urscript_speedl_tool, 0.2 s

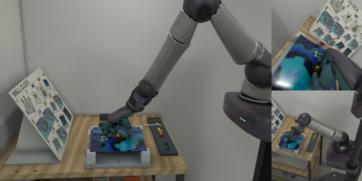R -56 458 877, 0 100 1, -100 0 5, 22, tips 16 21 106, 17 73 108, 6 44 74, -10 40 66, -21 39 60. Base. Camera 1352, 1 28 96, 100 -4 0

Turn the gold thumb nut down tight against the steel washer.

speedl(in_tool([0.005, 0.002, -0.001, 0.00, 0.03, -2.20]), a=5)
rq_move(196)
set_thumb([0.000, 0.000, 0.000])
set_index([0.000, 0.000, 0.000])
set_middle([0.000, 0.000, 0.000])
set_ring([0.000, 0.000, 0.000])
set_little([0.000, 0.000, 0.000])
set_base([0.000, 0.000, 0.00])
